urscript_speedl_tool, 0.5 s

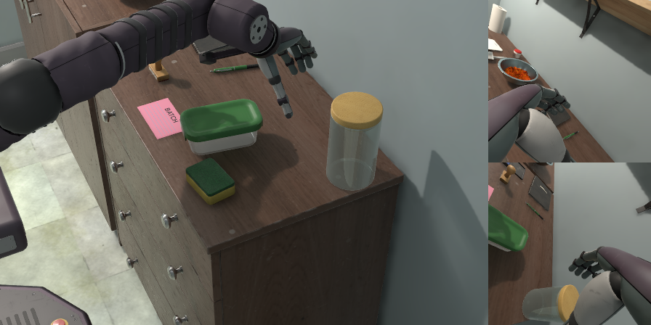R 76 890 1172, 40 92 -4, 15 -2 99, 114, tips 15 -23 138, 21 108 141, 4 108 141, -12 109 136, -28 110 119. L -323 820 1466, 91 38 -18, -15 -9 -98, 114, tips 15 24 137, 21 -109 141, 4 -109 141, -13 -110 136, -28 -111 118. Camera 1147, -1 67 74, 100 1 0

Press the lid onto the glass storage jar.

speedl(in_tool([0.034, -0.021, -0.026, 0.00, 0.00, 0.00]), a=5) # right
rq_move(0) # right
set_thumb([0.000, 0.000, 0.000]) # right
set_index([0.000, 0.000, 0.000]) # right
set_middle([0.000, 0.000, 0.000]) # right
set_ring([0.000, 0.000, 0.000]) # right
set_little([0.000, 0.000, 0.000]) # right
speedl(in_tool([0.000, 0.000, 0.001, 0.00, 0.00, 0.00]), a=5) # left
rq_move(0) # left
set_thumb([0.000, 0.000, 0.000]) # left
set_index([0.000, 0.000, 0.000]) # left
set_middle([0.000, 0.000, 0.000]) # left
set_ring([0.000, 0.000, 0.000]) # left
set_little([0.000, 0.000, 0.000]) # left
